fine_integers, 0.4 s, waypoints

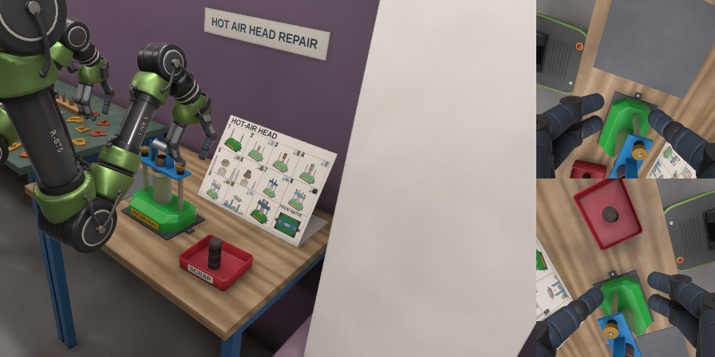R 454 -183 292, 0 0 -100, -97 25 0, 40, tips 0 -29 145, 12 28 147, -12 28 147. L 453 198 293, 0 0 -100, 97 26 0, 41, tips 0 30 145, 12 -28 147, -12 -28 147. Base. Camera -155 -822 706, 73 50 -46, 60 -79 10
45421,-18266,29225,-19271,24773,42,4043,0,-2925,14539,1151,2850,14692,-1152,2805,14663,45266,19814,29323,19086,24948,-40,4069,0,2961,14508,1151,-2804,14659,-1152,-2832,14668,0,0,0

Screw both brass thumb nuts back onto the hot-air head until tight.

done
